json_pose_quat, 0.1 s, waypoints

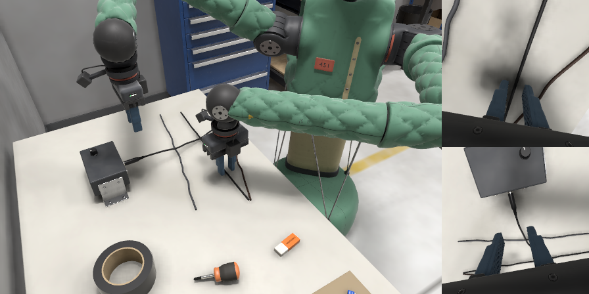R 712 -489 165, 0 0 -100, -71 -71 0, 35. L 667 -266 20, -1 0 -100, -75 66 1, 22. Camera 1286 -86 640, -73 -23 -65, -28 96 -2
{"right": {"position": [0.712, -0.489, 0.165], "rotation": [0.000, -0.924, 0.382, 0.000], "gripper": 0.035}, "left": {"position": [0.667, -0.266, 0.020], "rotation": [0.003, 0.413, -0.911, -0.004], "gripper": 0.022}}

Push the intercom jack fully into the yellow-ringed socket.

{"right": {"rotation": [0.003, -0.924, 0.383, 0.000]}, "left": {"position": [0.667, -0.266, 0.060], "rotation": [0.005, 0.413, -0.911, -0.005]}}
